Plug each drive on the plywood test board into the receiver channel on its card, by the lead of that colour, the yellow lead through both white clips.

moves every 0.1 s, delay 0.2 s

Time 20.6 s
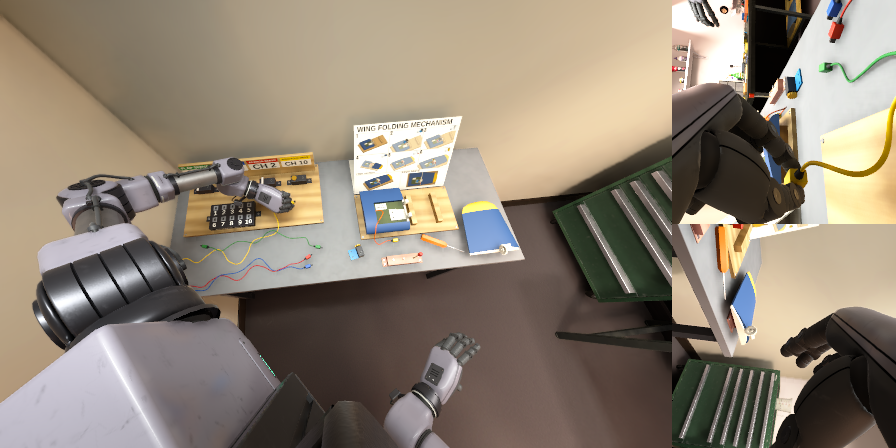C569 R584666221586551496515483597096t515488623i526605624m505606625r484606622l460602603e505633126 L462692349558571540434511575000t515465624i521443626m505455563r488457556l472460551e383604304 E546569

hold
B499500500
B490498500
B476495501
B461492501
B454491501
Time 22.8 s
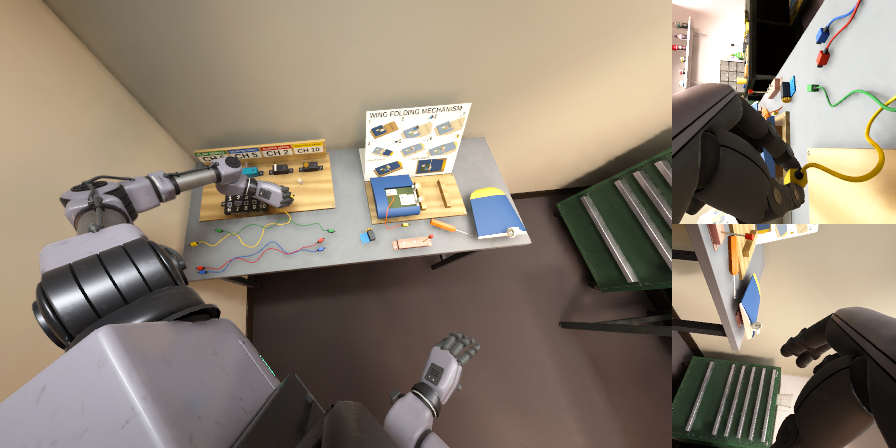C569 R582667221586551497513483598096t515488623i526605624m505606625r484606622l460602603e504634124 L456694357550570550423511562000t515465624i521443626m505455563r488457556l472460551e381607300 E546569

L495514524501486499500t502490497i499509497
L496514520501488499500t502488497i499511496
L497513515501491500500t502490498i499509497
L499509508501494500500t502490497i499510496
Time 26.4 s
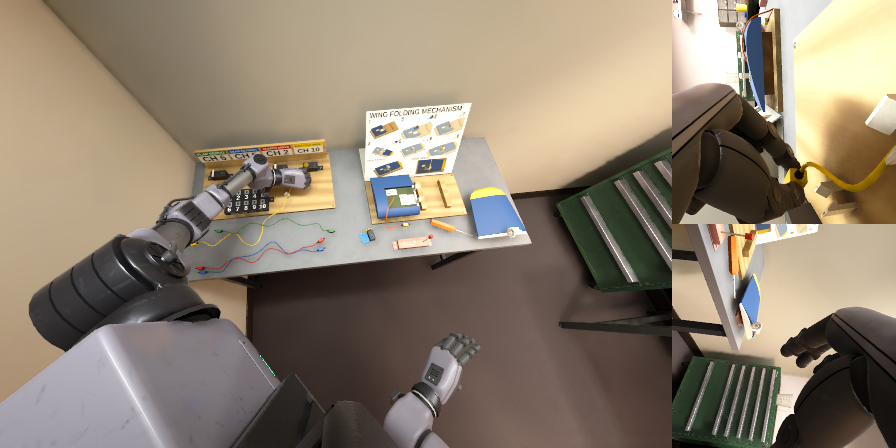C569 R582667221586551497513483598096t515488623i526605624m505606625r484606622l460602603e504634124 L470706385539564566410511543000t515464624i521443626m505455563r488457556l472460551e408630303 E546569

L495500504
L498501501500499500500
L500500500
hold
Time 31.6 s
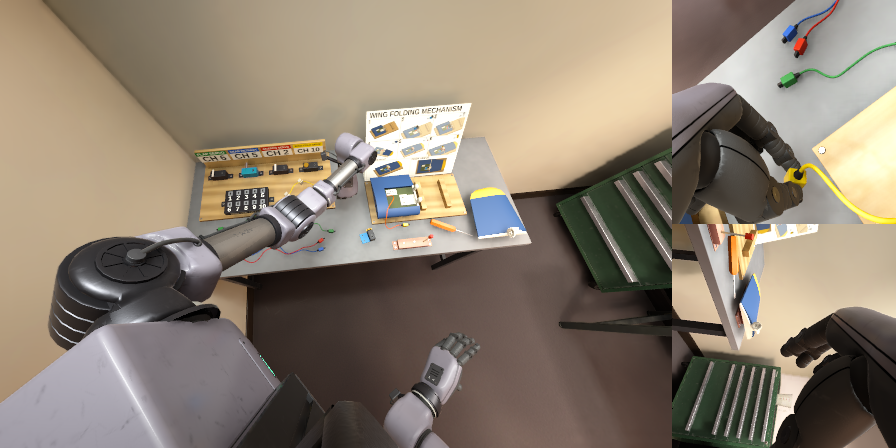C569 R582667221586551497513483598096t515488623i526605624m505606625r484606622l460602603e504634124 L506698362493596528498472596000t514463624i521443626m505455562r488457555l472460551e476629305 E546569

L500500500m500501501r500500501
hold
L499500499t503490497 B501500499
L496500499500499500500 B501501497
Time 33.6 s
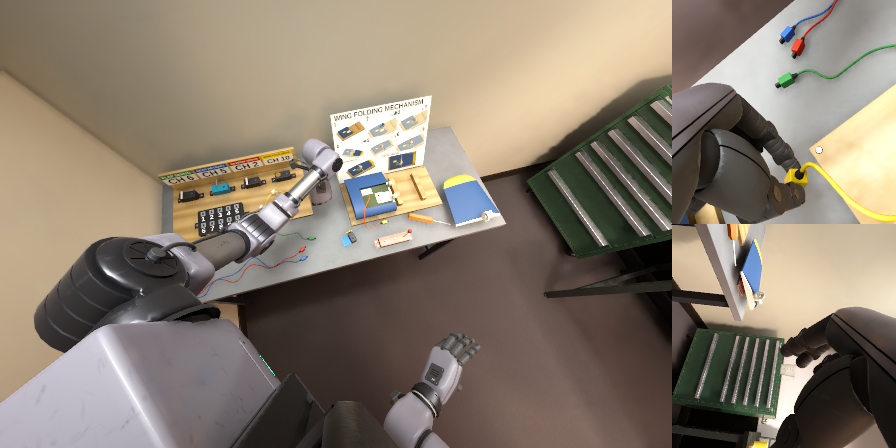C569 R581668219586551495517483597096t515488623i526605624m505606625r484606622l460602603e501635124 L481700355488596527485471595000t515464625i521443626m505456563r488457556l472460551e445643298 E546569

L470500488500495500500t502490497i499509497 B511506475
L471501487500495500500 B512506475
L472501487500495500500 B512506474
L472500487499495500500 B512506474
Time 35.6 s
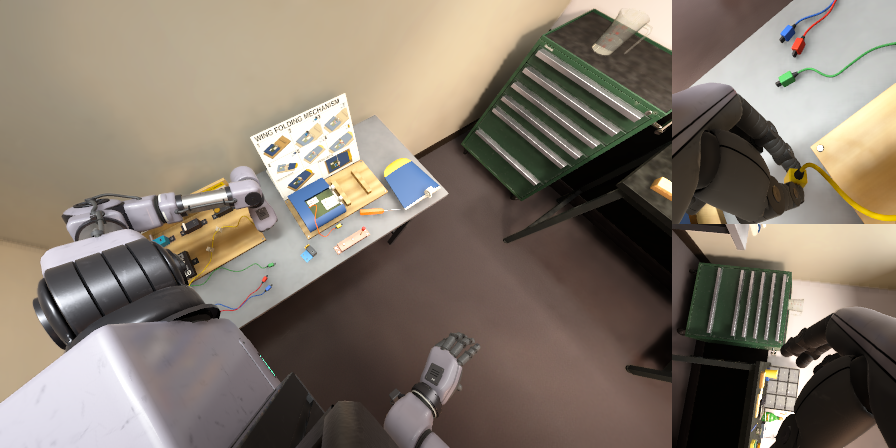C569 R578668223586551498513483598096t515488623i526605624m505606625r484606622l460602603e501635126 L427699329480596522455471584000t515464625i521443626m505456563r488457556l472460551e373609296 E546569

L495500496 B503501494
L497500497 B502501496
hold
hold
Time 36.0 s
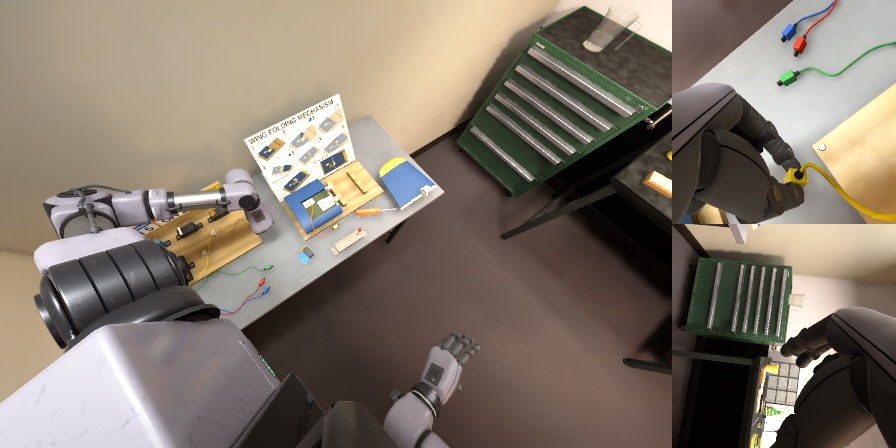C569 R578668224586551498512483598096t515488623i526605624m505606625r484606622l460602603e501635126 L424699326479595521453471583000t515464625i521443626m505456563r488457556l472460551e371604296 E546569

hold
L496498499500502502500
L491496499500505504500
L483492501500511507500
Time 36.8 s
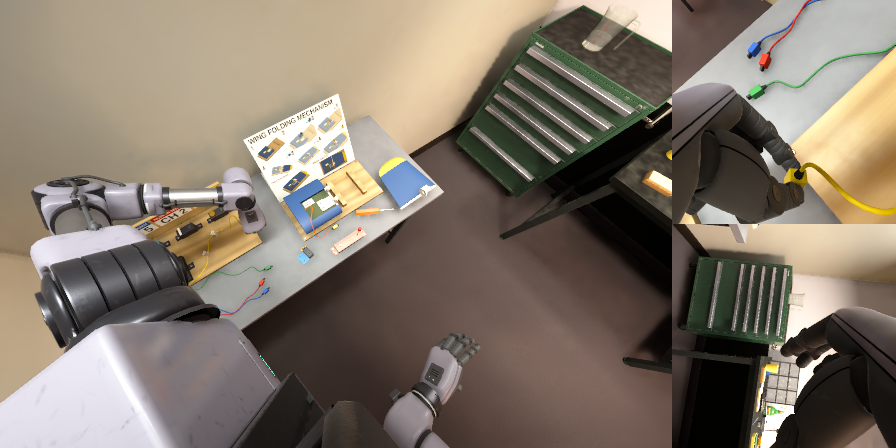C569 R578668224586551498512483598096t515488623i526605624m505606625r484606622l460602603e501635126 L412694327469591527480466592000t515464625i521443626m505456563r488457556l472460551e370600299 E546569

L467495510500522517500t503486495i499514495
L468499512500522517500t504485495i499516494r500500499
L468502512500522517500t504483494i499517493m500499499
L468504512500522517500t504482493i499519492
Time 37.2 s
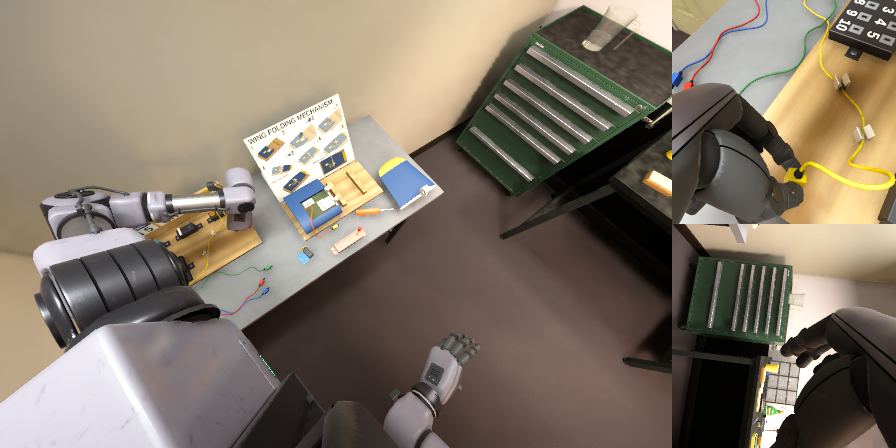C569 R578668224586551498512483598096t515488623i526605624m505606625r484606622l460602603e501635126 L400692331460584537513466593000t514463624i521443626m505456563r488457556l472460551e370608292 E546569

L469504511500522517500
L471504510500520516500
L474504509500518515500
L481502508501514511500
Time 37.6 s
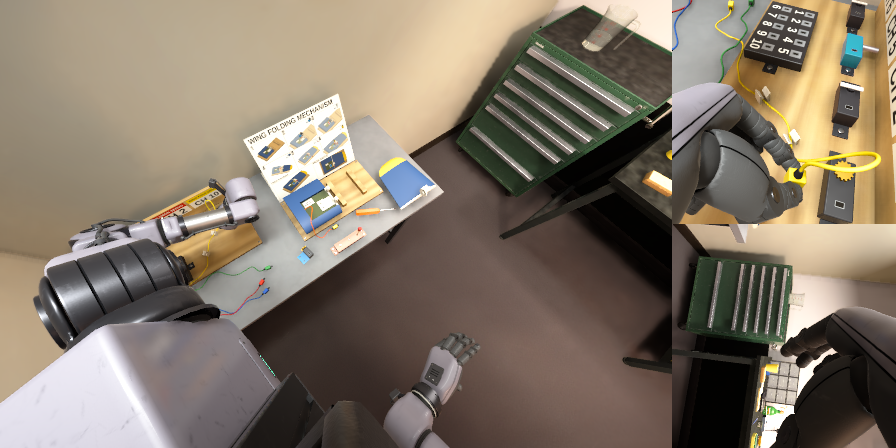C569 R578668224586551498512483598096t515488623i526605624m505606625r484606622l460602603e501635126 L386693337455574549550475583000t514463624i521443626m505455562r488457556l472460551e374621280 E546569

L488502505501509507500
L494501502501504503500t505485495i499516493
Lt504490497i499511496
Lt504492498i499510497
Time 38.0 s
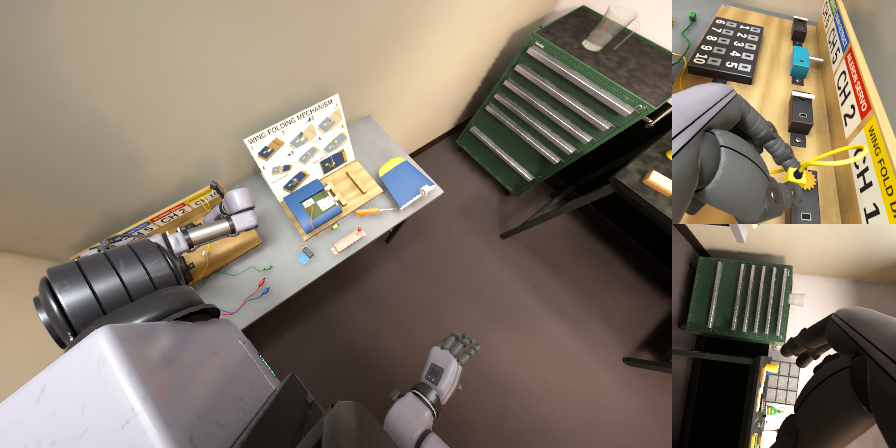C569 R578668224586551498512483598096t515488623i526605624m505606625r484606622l460602603e501635126 L381694339454570555560479577000t514463624i521443626m505455562r488457555l472460551e376625275 E546569

Lm500501501r500500501
hold
Li499510496
L500501501
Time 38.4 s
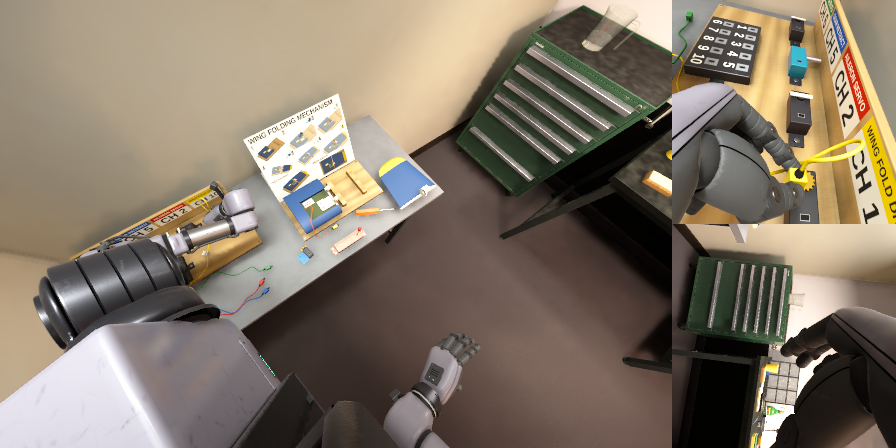C569 R578668224586551498512483598096t515488623i526605624m505606625r484606622l460602603e501635126 L381694339455570555561479577000t515464625i521443627m505455563r488457556l472460551e376625274 E546569

L500503504499500501500
L500507509499500502500
L499511514499501503500
L499514515499501503500
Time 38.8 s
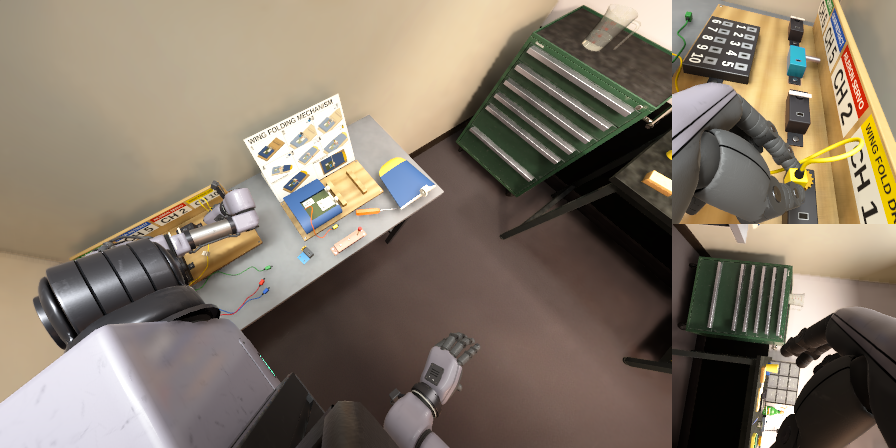C569 R578668224586551498512483598096t515488623i526605624m505606625r484606622l460602603e501635126 L381695341454570554561481577000t515464625i521443626m505456563r488457556l472460551e378627275 E546569

L499514513499500503500t502489497
L500513508499500502500t502487496i499512496
L500509504t502488496i499511496
L500505501t502491497i499510497
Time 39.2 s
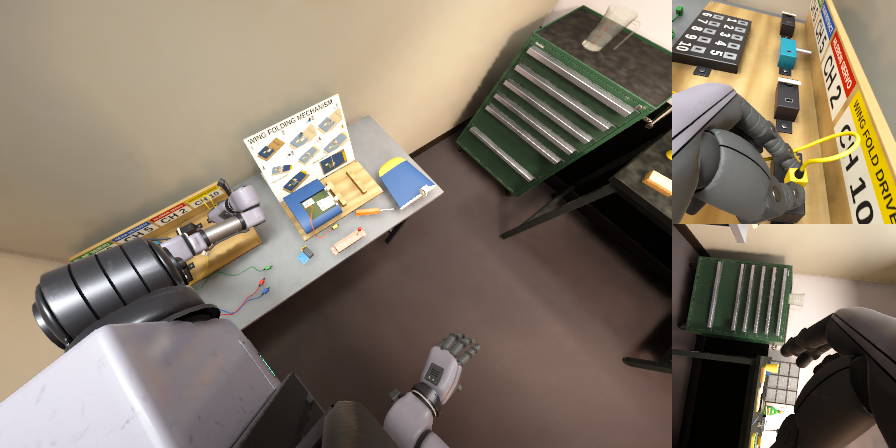C569 R578668224586551498512483598096t515488623i526605624m505606625r484606622l460602603e501635126 L380701346451569553562484577000t515464624i521442626m505456563r488457556l472460551e386634276 E546569

L500502500
hold
hold
hold
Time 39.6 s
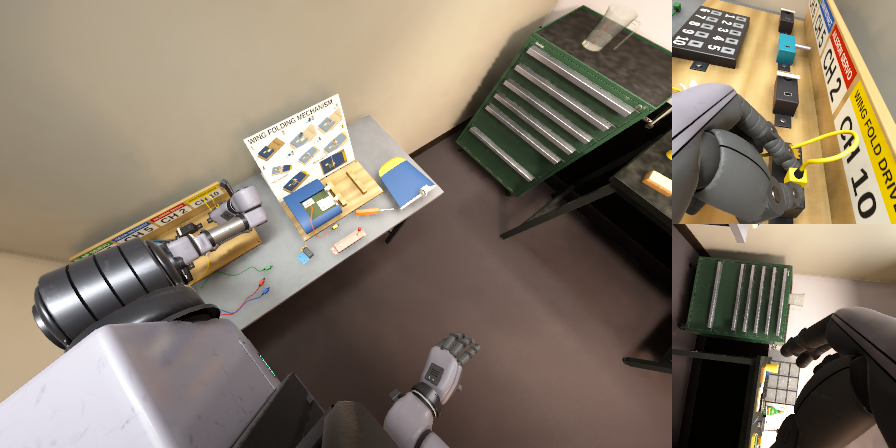C569 R578668224586551498512483598096t515488623i526605624m505606625r484606622l460602603e501635126 L380702346451569554562484577000t515464624i521443627m505456563r488457556l472460551e388635275 E546569

L500500500500501500500
L499502499500502501500
L499504499500503501500
L500506499t501491498i499511496
L501505500t501490497i499512495
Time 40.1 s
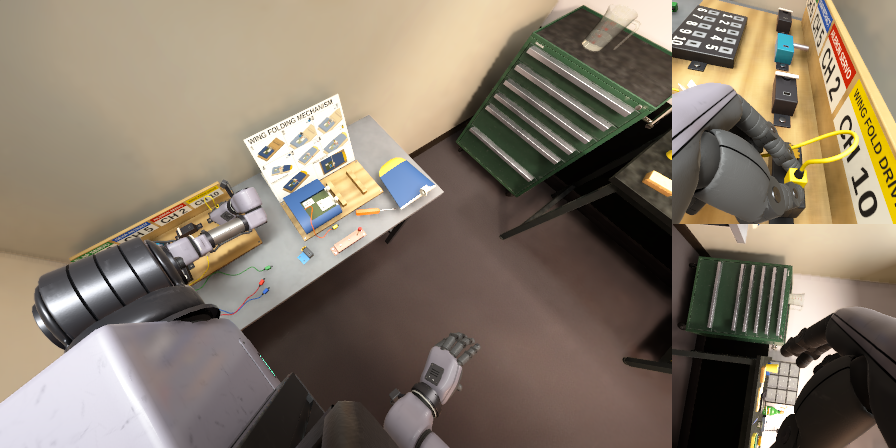C569 R578668224586551498512483598096t515488623i526605624m505606625r484606622l460602603e501635126 L380703346452569555565485575000t515464624i521443627m505456563r488457556l472460551e388635274 E546569

L501505500499500501500t501491498i499511496
L501506499t501489497i499512496
L501507499t502487496i499513495
L501508498t502485495i499515494
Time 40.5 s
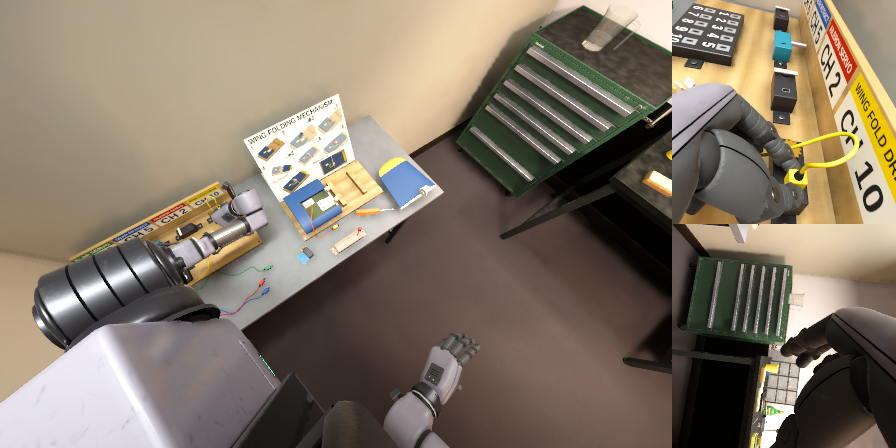C569 R578668224586551498512482598096t515488623i526605624m505606625r484606622l460602603e501635126 L381704346452568555565486575000t514465625i521444626m505456563r488457556l472460551e390637274 E546569

L501508499499500501500t502483494i498517493m500499499r500500499
L501508499t502481493i498519492
L502510499
L502510498
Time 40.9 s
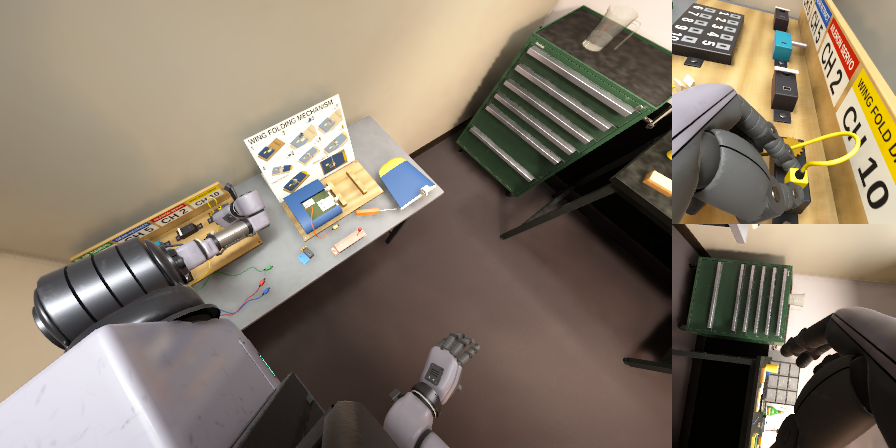C569 R577668224586551499512482598096t515488623i526605624m505606625r484606622l460602603e501635126 L381706346450568555565487575000t515464624i521444626m505455563r488457556l472460551e392638274 E546569

L502510498
hold
L502509498498500499500
hold
hold
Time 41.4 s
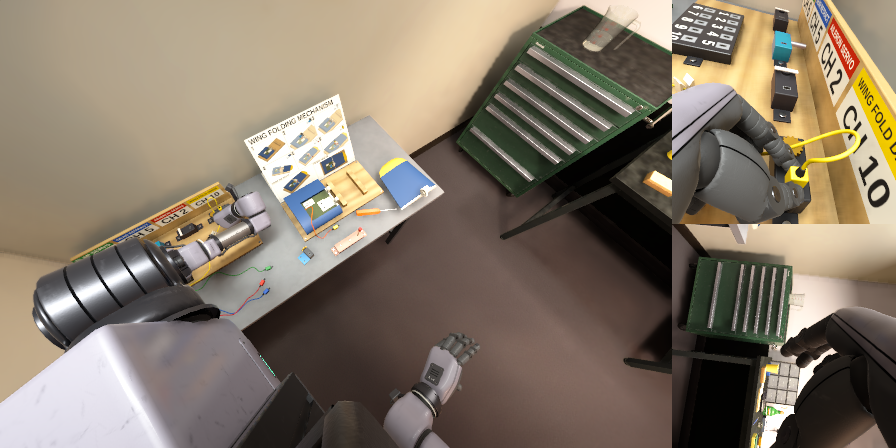C569 R577668224586551499512482598096t515488623i526605624m505606625r484606622l460602603e501635126 L381706346450567555565488575000t515464624i521444626m505455562r488457555l472460551e393639273 E546569

L501506498499500498500
L501503498
L501500499500500498500
L501499499500499498500
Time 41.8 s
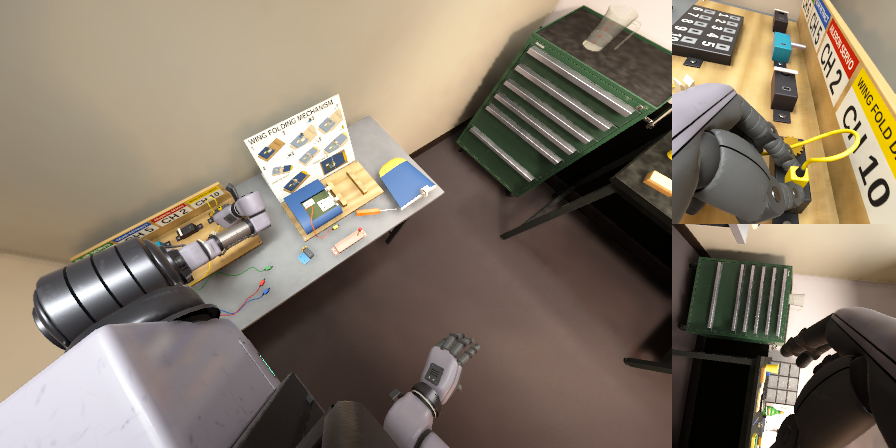C569 R577668224586551499512482598096t515488623i526605624m505606625r484606622l460602603e501635126 L381706346450568554565488575000t515464624i521444626m505455562r488457555l472460551e392638274 E546569

L501499499
L501499499500500499500
hold
hold
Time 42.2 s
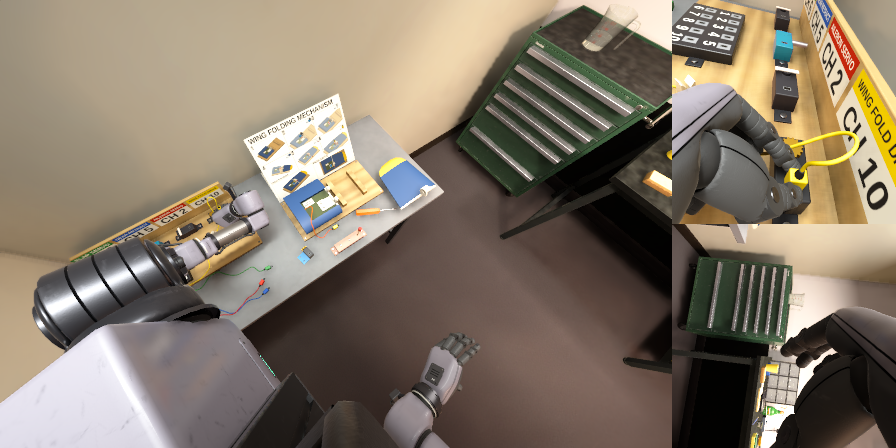C569 R578668224586551499512483598096t515488623i526605624m505606625r484606622l460602603e501634126 L380705346451568554565486575000t513464624i521444626m505455562r488457555l472460551e391637274 E546569

L500500500
hold
hold
hold
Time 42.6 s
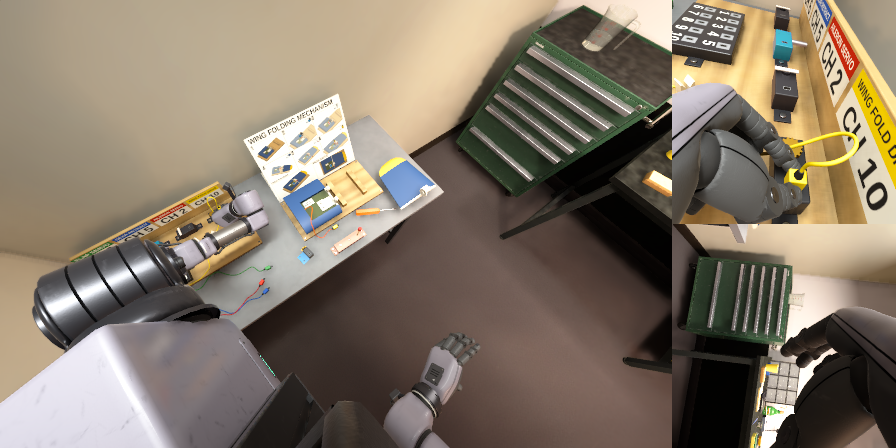C569 R578668224586551498512483598096t515488623i526605624m505606625r484606622l460602603e501635126 L380705346452569554565486575000t513464624i521444626m505455563r488457556l472460551e390637274 E546569

hold
Lt504486495i499514493m500501502r500500502l500500501
Lt503498498i500502497m500501506r500501505l500501504
Lt502508500i501491499m500502510r500503509l501502506
Lt502510500i501489500m500500507r500502508l500501505
Lt501510501i501489501m500500506l500501505
Lt500505500i500495500m500500503r500500503
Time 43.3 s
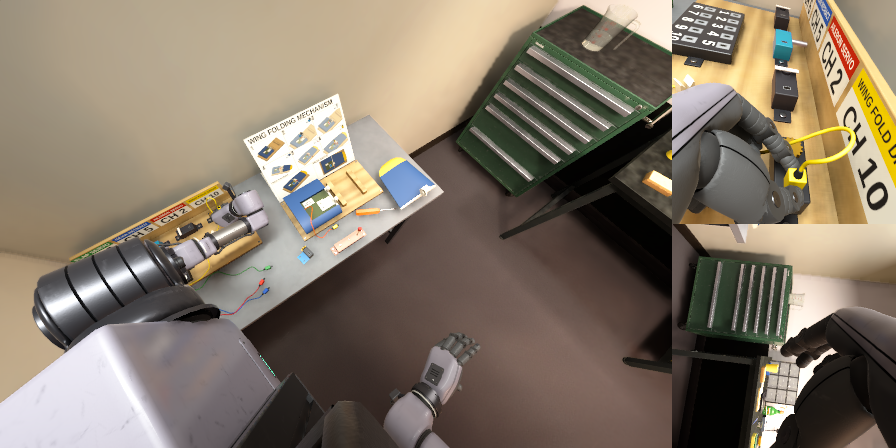C569 R578668224586551498512483598096t515488623i526605624m505606625r484606622l460602603e501635126 L380705346452569554565486575008t515470624i522438625m505456571r489460564l473462556e390637274 E546569

Lt500501500i500499500r500500501
Li500501500
L501500499
L502499499
L504494496
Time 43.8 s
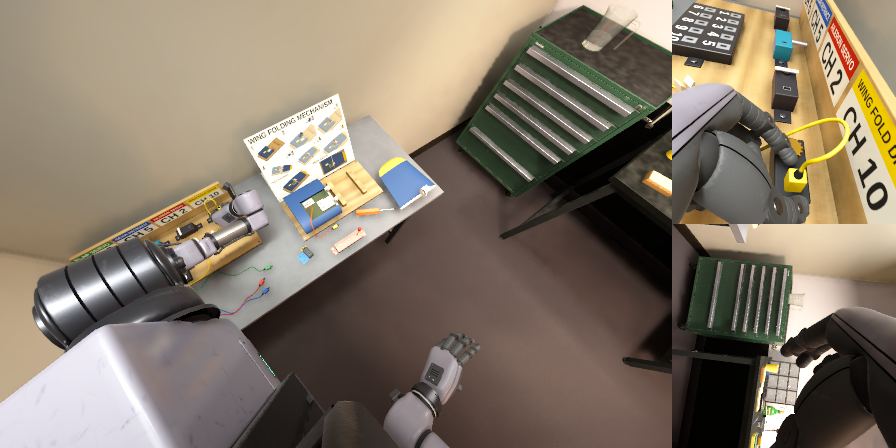C569 R578668224586551498512483598096t515488623i526605624m505606625r484606622l460602603e501635126 L380705346452569554565486575014t515474624i522433625m505456574r489460566l473462559e390637274 E546569

L506488494500500499500
L513483488500500495500
L521480484500500490500
L529481480500501485500
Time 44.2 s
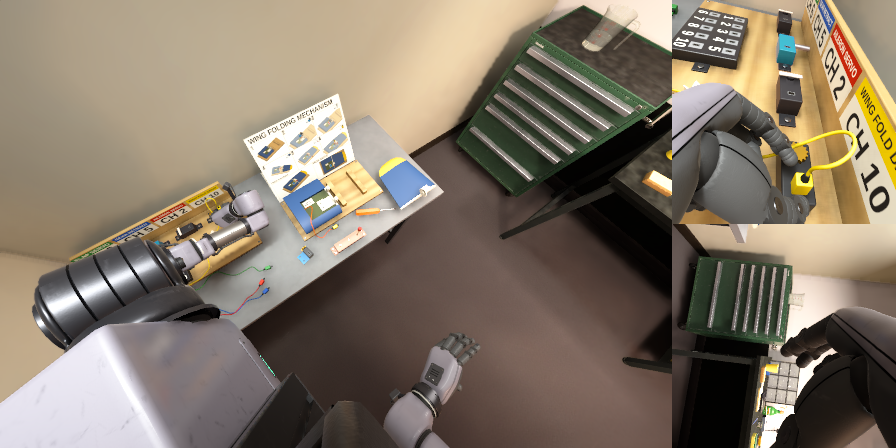C569 R578668224586551498512483598096t515488623i526605624m505606625r484606622l460602603e501635126 L385700342455571555564483575014t515474624i522433625m505456574r489460566l473462559e387635273 E546569

L535483477500501480500
L540488474500501477500
L543493473500501476500
L543499474499501475500
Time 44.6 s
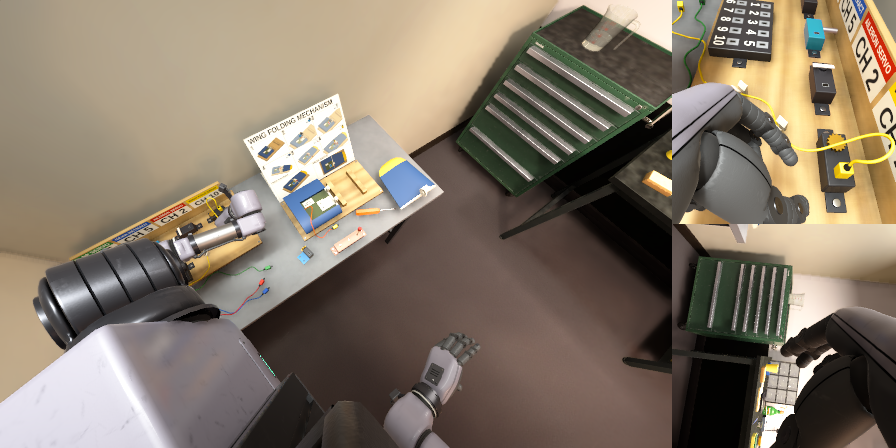C569 R577668224586551499512483598096t515488623i526605624m505606625r484606622l460602603e501635126 L400694333477579556558465573014t515474624i522433625m505456574r489460566l473462559e375625272 E546569

L543504475499501474500
L539509479498501473500
L536513482497501471500
L530513486495501470500
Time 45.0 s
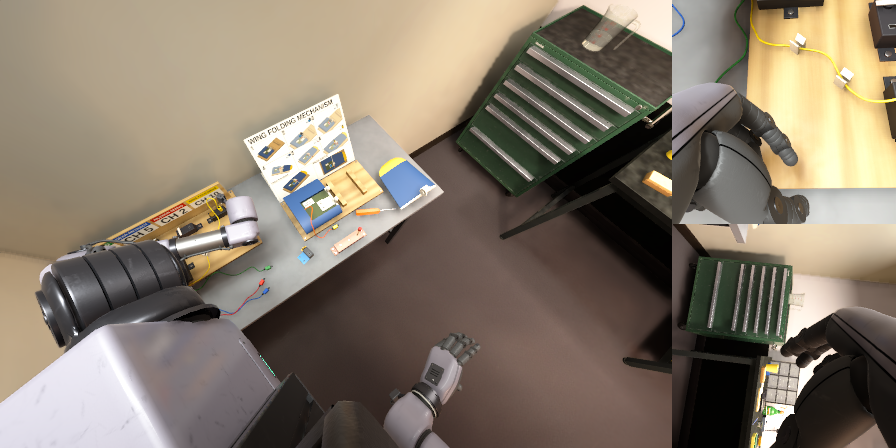C569 R578668224586551498512483598096t515488623i526605624m505606625r484606622l460602603e501635126 L417696324503583556545449573014t515474624i522433625m505456574r489460566l473462559e369618270 E546569

L526514488492501470500
L524514491489500471500
L524514492488499472500
L525511492486496474500
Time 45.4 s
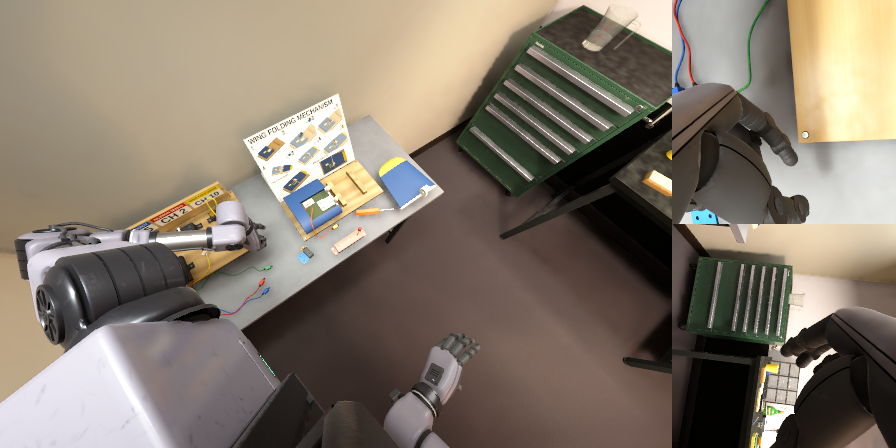C569 R578668224586551499512483598096t515488623i526605624m505606625r484606622l460602603e501635126 L429701319537580548523442578014t515474624i522433625m505456574r489460566l473462559e363604279 E546569

L526510491485494476500
L528507489484490478500
L528505485483486481500
L527503482483482484500
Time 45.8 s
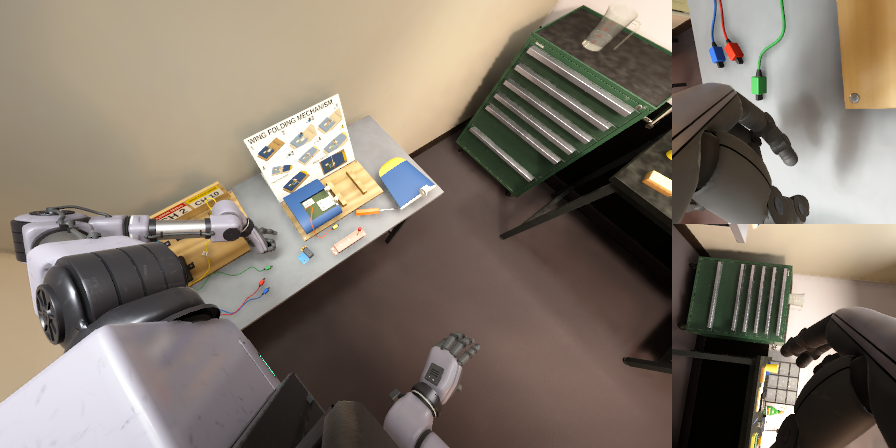C569 R578668224586551498512483598096t515488623i526605624m505606625r484606622l460602603e501635126 L441705314559571538498455589014t515474624i522433625m505456574r489460566l473462559e364604283 E546569

L525502480483481486500
L523502477482480487500
L521500476481480488500
L519499477482481489500
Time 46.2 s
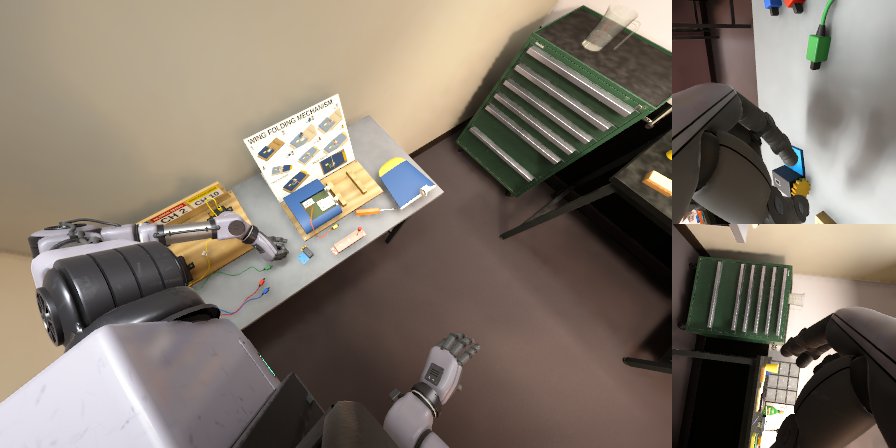C569 R578668224586551498512483598096t515488623i526605624m505606625r484606622l460602603e501635126 L452706306564567537466481592014t515474624i522433625m505456574r489460566l473462559e366611277 E546569

L517499479484483490500
L512500484488487493500
L508500489492492495500
L504499494496496498500
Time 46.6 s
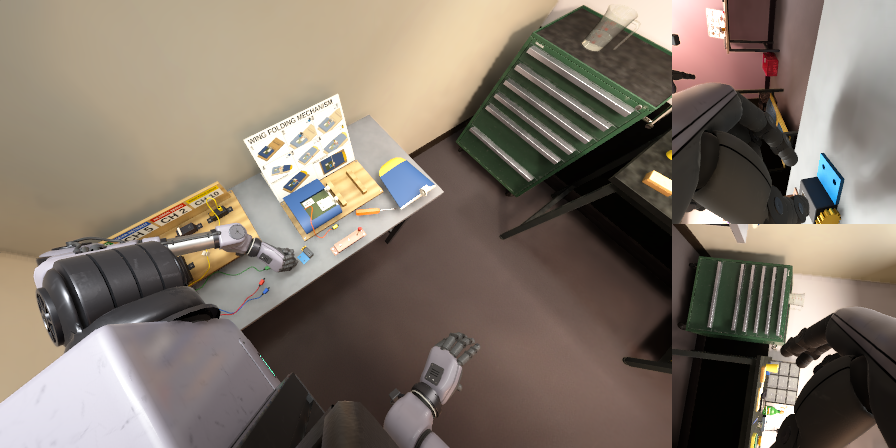C569 R578668224586551498512483598096t515488623i526605624m505606625r484606622l460602603e501635126 L459705297564567538442508581014t515474624i522433625m505456574r489460566l473462559e367616269 E546569

hold
L500500500
hold
hold
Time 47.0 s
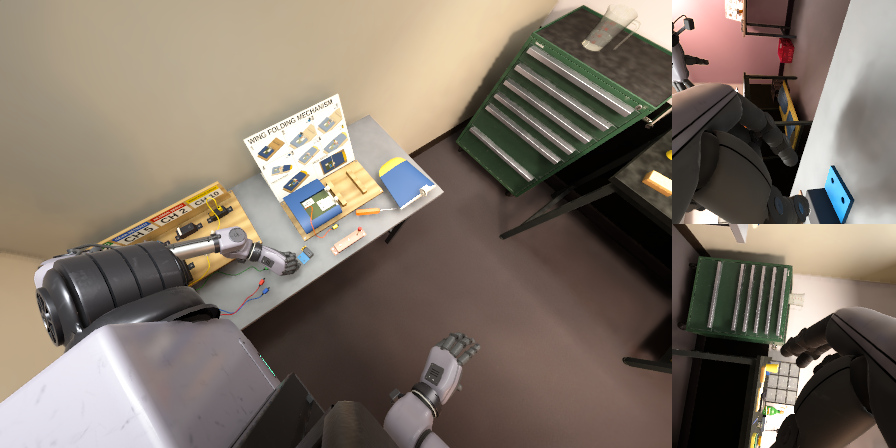C569 R578668224586551498512483598096t515488623i526605624m505606625r484606622l460602603e501635126 L460705296564567538441511580014t515474624i522433625m505456574r489460566l473462559e368616267 E546569

B499499506
B497498518
B493495534
B490493549
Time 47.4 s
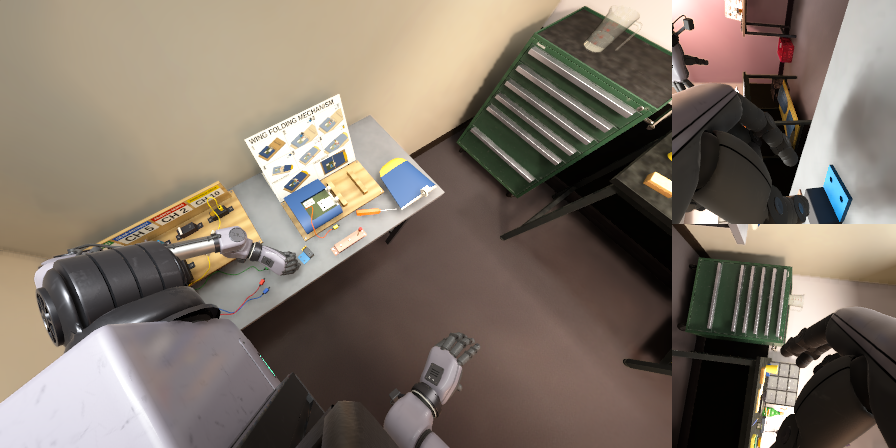C569 R577668225586551500511483598096t515488623i526605624m505606625r484606622l460602603e502635126 L458705296563567539439511579014t515474624i522433625m505456574r489460566l473462559e367617265 E546569

B488491561
B487490570
B487489574
B486488576
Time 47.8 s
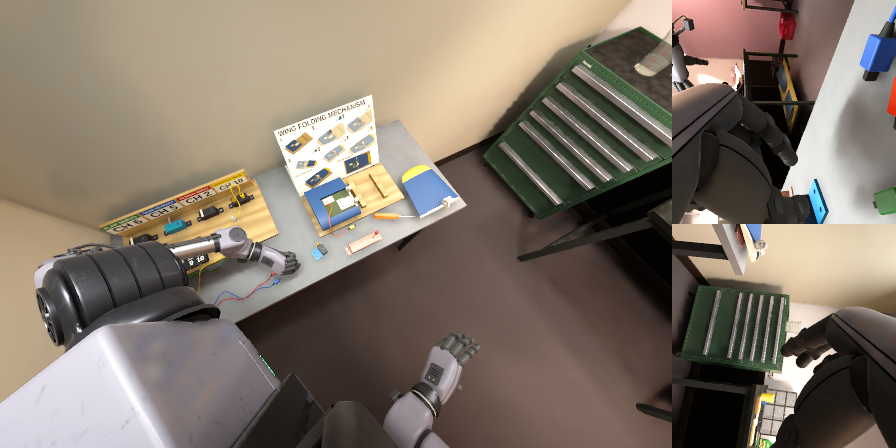C569 R574666224586551503507483598096t515488623i526605624m505606625r484606622l460602603e500633123 L452703290562567541437511577014t515474624i522433625m505456574r489460566l473462559e363615260 E546569

B486489574
B487490569
B489492559
B491493547
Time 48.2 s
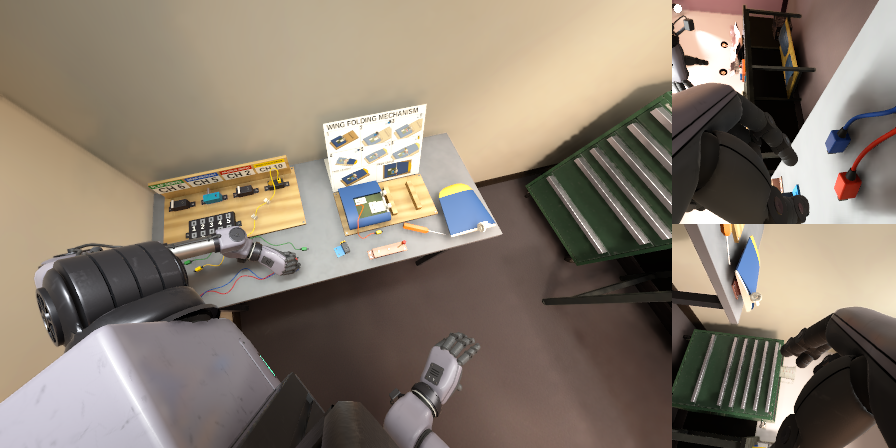C569 R580663221586551501509483598096t515488623i526605624m505606625r484606622l460602603e506630122 L460701290562567540438511578014t515474624i522433625m505456574r489460566l473462559e369612259 E546569

B494495532
B497498516
hold
hold
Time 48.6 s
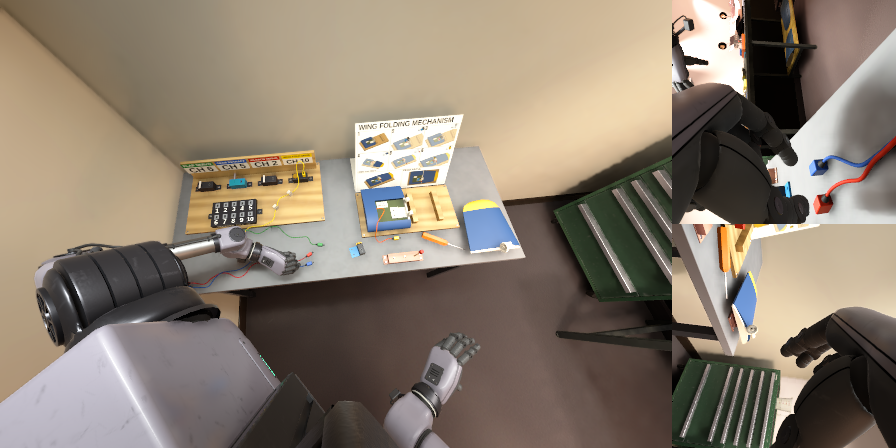C569 R578669220586551498513483598096t515488623i526605624m505606625r484606622l460602603e501636123 L461706293564567538441511580014t515474624i522433625m505456574r489460566l473462559e368617265 E546569

hold
hold
hold
L503502502
L508504505500499500500
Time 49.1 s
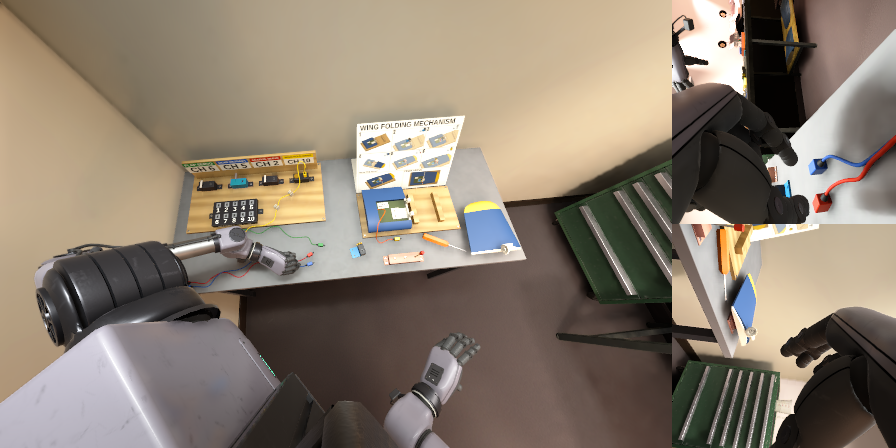C569 R578669219586551497513483598096t515488623i526605624m505606625r484606622l460602603e500636122 L461706293564567537442511581014t515474624i522433625m505456574r489460566l473462559e369618266 E546569

L515508508500498500500
L520512511500498500500
L521515512500498500500
L519516512500498500500
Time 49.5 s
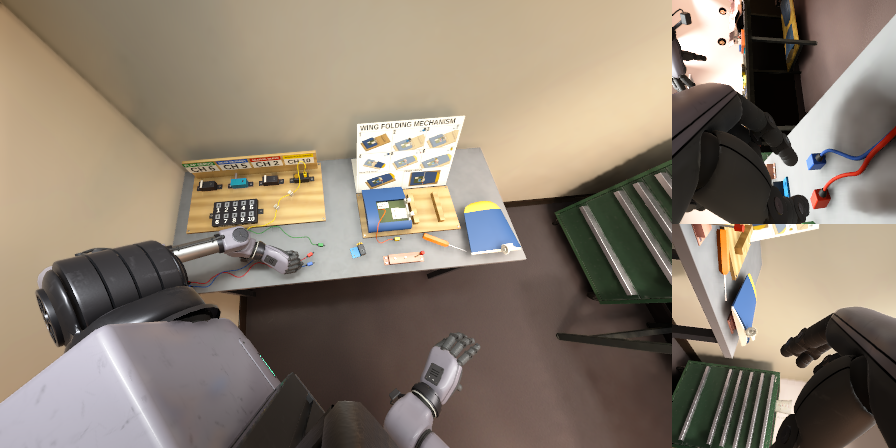C569 R578669219586551497514483598096t515488623i526605624m505606625r484606622l460602603e500636123 L467709296564567539440511580014t515474624i522433625m505456574r489460566l473462559e374625262 E546569

L513514508500498500500
L507511504
L502507502
L500504500
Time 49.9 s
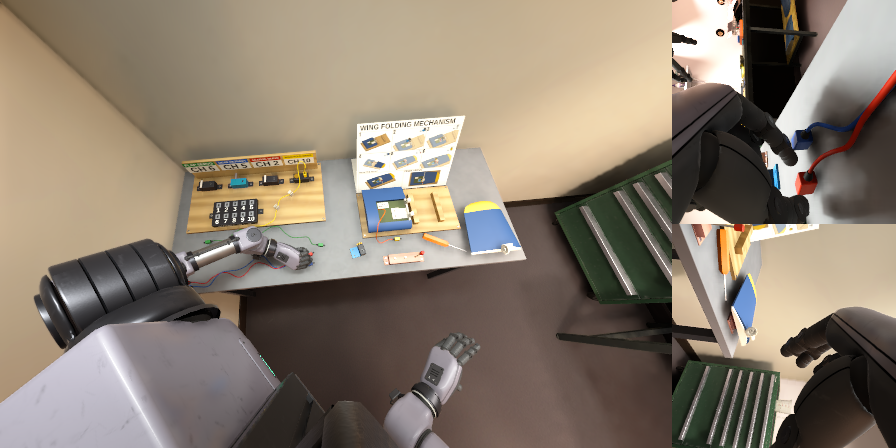C569 R578669219586551497514483598096t515488623i526605624m505606625r484606622l460602603e500636123 L473715300563567540439511578014t515474624i522434625m505456574r489460566l473462559e382633259 E546569

hold
hold
hold
hold
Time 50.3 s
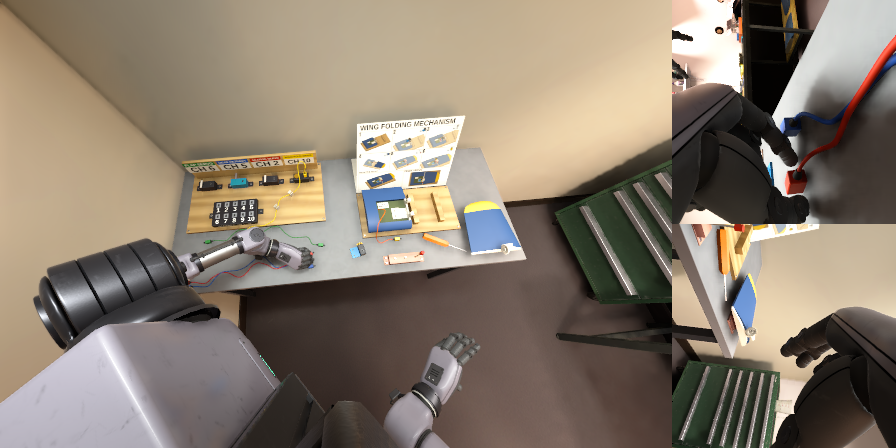C569 R578669219586551497514483598096t515488623i526605624m505606625r484606622l460602603e500636123 L473716300563567540438511578014t515474624i522434625m505456574r489460566l473462559e382633259 E546569

Lt500496500i500503500
Lt500495500i500504500
Li500504500
Lt500496500i500505500
Lt500496500i500505500
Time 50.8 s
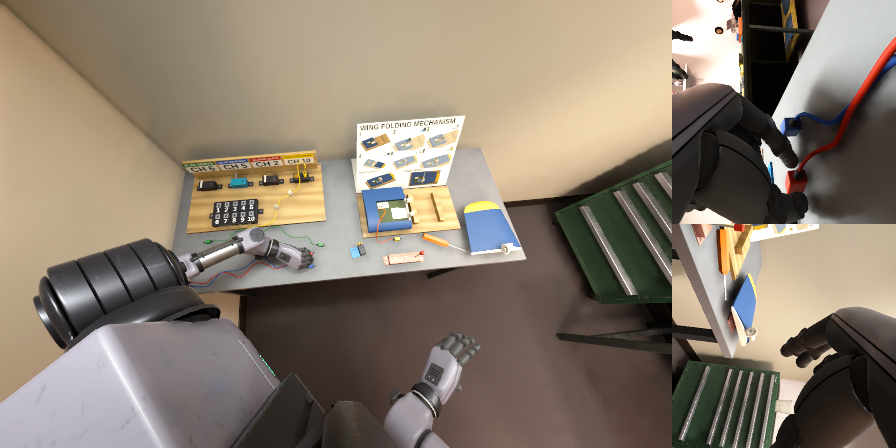C569 R578669219586551497513483598096t515488623i526605624m505606625r484606622l460602603e500636122 L473716300563567540438511578008t515469624i522437626m505456574r489460566l473462559e382633259 E546569

Lt500496500i500505500
Lt500496500i500506500
Lt500496500i500506500
L500501501t500499500i500502499
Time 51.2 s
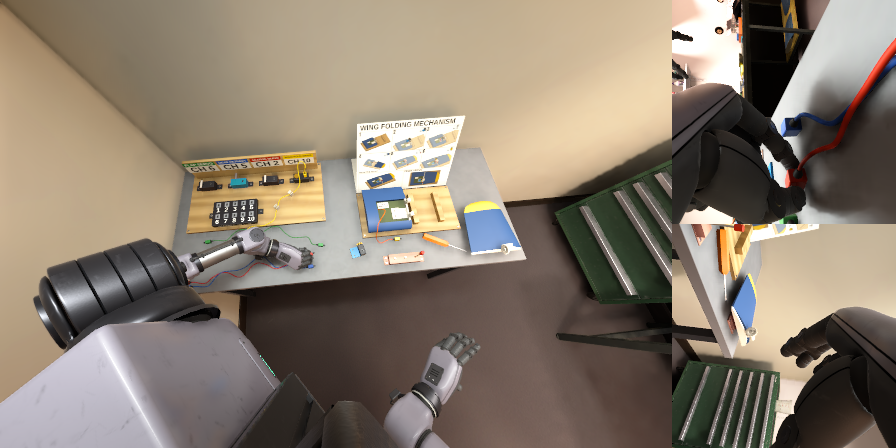C569 R578669219586551497513483598096t515488623i526605624m505606625r484606622l460602603e500636122 L473716300563567540439511578002t515466624i521441626m505456574r489460566l473462559e382633259 E546569

Lt501493498i500508497m500500499r500500499l500500499
Lt502487495i499514494m500500497r500500497l500500497
Lt502483493i499518492
Lt502485494m500500497r500500497
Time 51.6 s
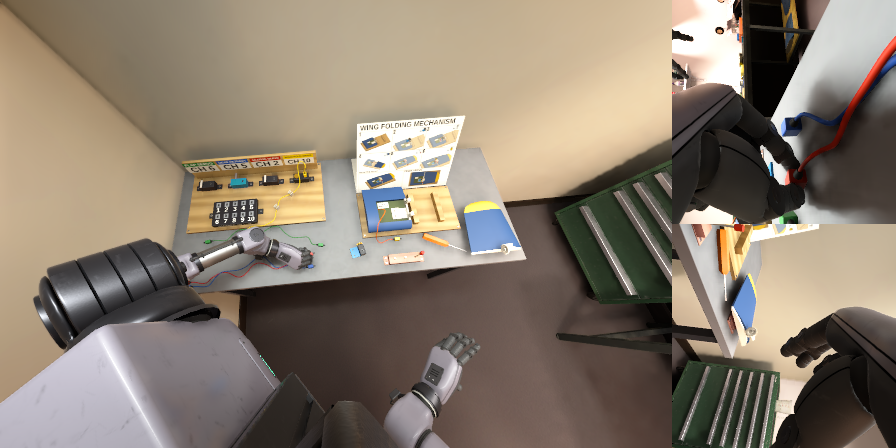C569 R578669219586551497513483598096t515488623i526605624m505606625r484606622l460602603e500636123 L473716300563567540439511578000t514463624i521442626m505456572r489460564l473462558e382633259 E546569

Lt503485495i498519492m500500497r500500497l500500498
Li498518493m500500497l500500498
Lt505485495m500500497r500500497l500500498
Lt505484495m500500497r500499497l500500498
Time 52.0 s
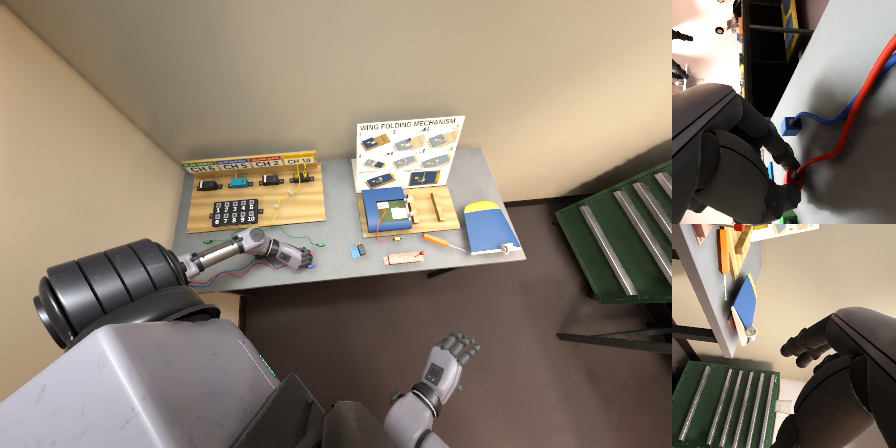C569 R578669219586551497513483598096t515488623i526605624m505606625r484606622l460602603e500636123 L473716300563567540439511578000t513463624i521444626m505456569r489460561l473462555e382633259 E546569

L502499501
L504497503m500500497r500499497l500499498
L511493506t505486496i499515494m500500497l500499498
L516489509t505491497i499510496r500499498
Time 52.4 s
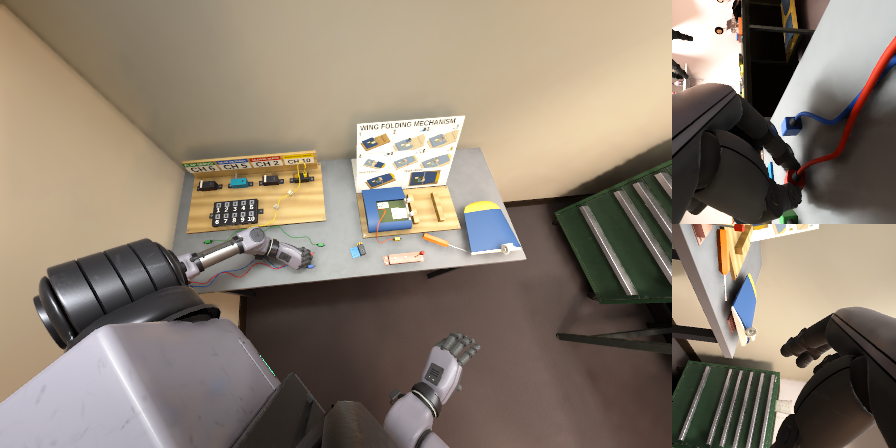C569 R578669219586551497513483598096t515488623i526605624m505606625r484606622l460602603e500636123 L473715300563567540438511578000t513464624i521444626m505456566r488459558l473462553e383634259 E546569

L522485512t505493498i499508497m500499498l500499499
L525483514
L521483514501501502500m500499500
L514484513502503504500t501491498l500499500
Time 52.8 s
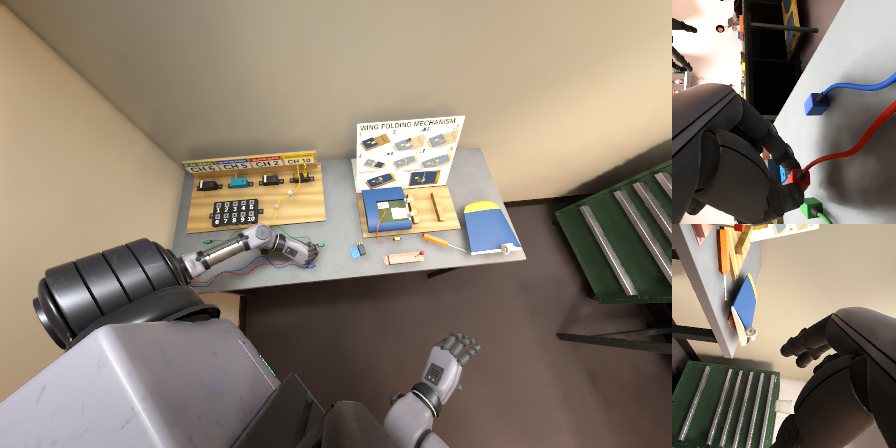C569 R578669219586551497513483598096t515488623i526605624m505606625r484606622l460602603e500636123 L483709306563567540439511578001t516465624i521443626m505455563r488458556l472461552e386636260 E546569

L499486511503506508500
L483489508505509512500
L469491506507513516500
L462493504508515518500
